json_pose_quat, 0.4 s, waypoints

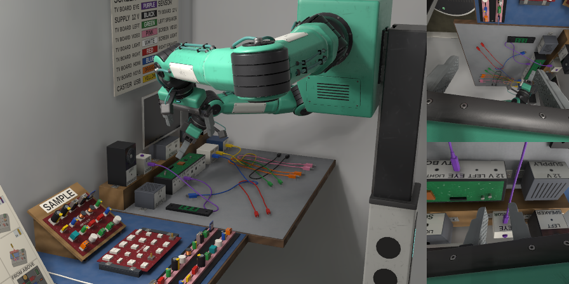R 610 -156 149, 48 10 -87, -22 97 -1, 31. L 376 307 389, 3 -51 -86, 99 -11 9, 110. Base. Camera -227 1705 803, 34 -89 -29, -93 -36 1
{"right": {"position": [0.610, -0.156, 0.149], "rotation": [0.252, -0.109, 0.961, 0.025], "gripper": 0.031}, "left": {"position": [0.376, 0.307, 0.389], "rotation": [0.208, 0.725, 0.636, -0.164], "gripper": 0.110}, "base": [0.000, 0.000, 0.000]}

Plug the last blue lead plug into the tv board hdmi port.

{"right": {"position": [0.533, -0.191, 0.110], "rotation": [0.245, -0.253, 0.934, 0.065], "gripper": 0.035}, "left": {"position": [0.377, 0.307, 0.389], "rotation": [0.207, 0.725, 0.636, -0.164]}}
